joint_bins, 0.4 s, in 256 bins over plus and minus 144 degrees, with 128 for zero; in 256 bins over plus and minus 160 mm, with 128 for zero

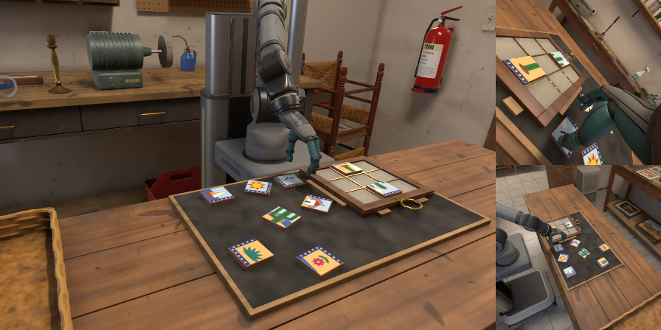R joints 19 -20 -12 137 30 35 -56, 363 -108 60, 0 0 -100, 100 7 0, 60, tips 13 3 105, 17 75 105, 3 76 105. Torso joints 423. Base. Camera 927 -573 372, -79 46 -41, 49 87 5

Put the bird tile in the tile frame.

130 128 129 129 127 125 132 191 128 128 128 128 128 128 128 128 128 128 128 128 128
